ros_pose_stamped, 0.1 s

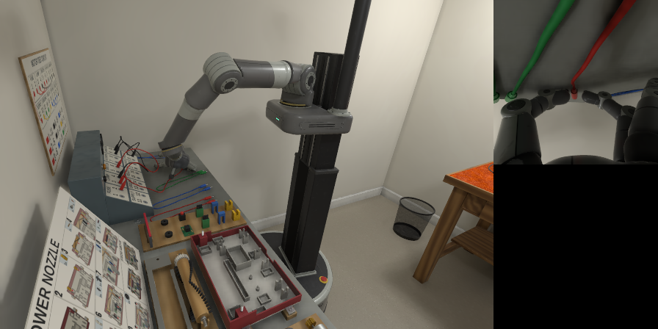R 539 -194 10, -16 -70 -70, 91 -38 17, 19, tips 0 -22 157, 30 123 158, 0 21 160, -30 125 157. Base. Camera 566 1036 609, -26 -87 -43, -96 26 6
pose: {position: {x: 0.5386, y: -0.1942, z: 0.0104}, orientation: {x: 0.784, y: 0.485, z: -0.273, w: 0.276}}
gripper: {position: 0.0191}
thumb: {thumb_x: 0.0000, thumb_y: -0.0218, thumb_z: 0.1572}
index: {index_x: 0.0303, index_y: 0.1234, index_z: 0.1582}
middle: {middle_x: 0.0000, middle_y: 0.0206, middle_z: 0.1604}
ring: {ring_x: -0.0303, ring_y: 0.1245, ring_z: 0.1567}
base: {forward: 0.0000, left: 0.0000, turn_left: 0.000}

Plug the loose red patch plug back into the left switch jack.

pose: {position: {x: 0.5395, y: -0.1934, z: 0.0054}, orientation: {x: 0.784, y: 0.485, z: -0.271, w: 0.276}}
gripper: {position: 0.0145}
thumb: {thumb_x: 0.0000, thumb_y: -0.0178, thumb_z: 0.1582}
index: {index_x: 0.0303, index_y: 0.1250, index_z: 0.1567}
middle: {middle_x: 0.0000, middle_y: 0.0156, middle_z: 0.1604}
ring: {ring_x: -0.0303, ring_y: 0.1241, ring_z: 0.1571}
